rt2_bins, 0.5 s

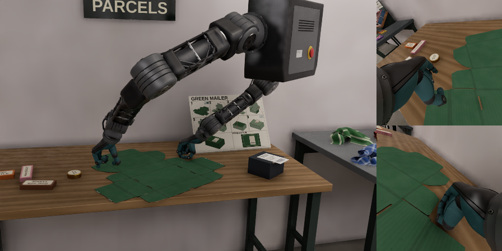R 459 -44 -6, 5 24 -97, 100 1 5, 0, tips 16 40 103, 20 50 106, 7 44 65, -10 42 58. L 486 390 82, -6 -24 -97, -96 -24 12, 33, tips 17 -25 106, 15 -102 125, 6 -43 74, -10 -40 67. Base. Camera -553 1281 597, 58 -78 -25, -80 -60 3

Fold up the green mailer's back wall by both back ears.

0 128 128 128 128 128 128 255 128 129 128 128 128 128 128 129 126 128 129 127 139 124 124 128 113 79 171 128 127 127 128 138 130 128 128 126 128 128 126 128 128 128
